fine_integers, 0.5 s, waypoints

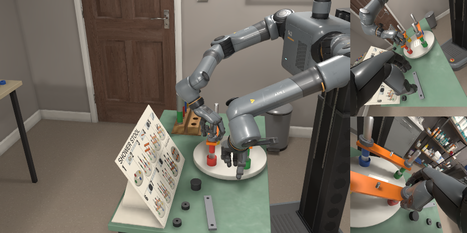R 484 72 167, 0 1 -100, -79 62 0, 44, tips 17 16 123, 26 77 125, 6 77 125, -13 40 66. L 486 399 232, 0 0 -100, 0 100 0, 49, tips 17 -14 123, 27 -79 125, 6 -79 125, -13 -40 67. Base. Camera 801 1314 916, -12 -88 -46, -99 15 -3
48397,7242,16658,-13746,28171,78,4391,1722,1650,12337,2629,7720,12499,560,7662,12497,-1309,4000,6631,48630,39933,23164,26,31370,69,4884,1709,-1400,12341,2651,-7934,12456,560,-7934,12457,-1311,-4038,6690,0,0,0

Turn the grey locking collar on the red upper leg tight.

48474,7453,16709,-25169,18755,176,4353,1731,1601,12337,2622,7715,12501,560,7648,12497,-1326,3998,6642,48596,39952,23159,27,31372,49,4910,1699,-1413,12337,2678,-7963,12455,560,-7941,12453,-1315,-4038,6701,-7,0,3
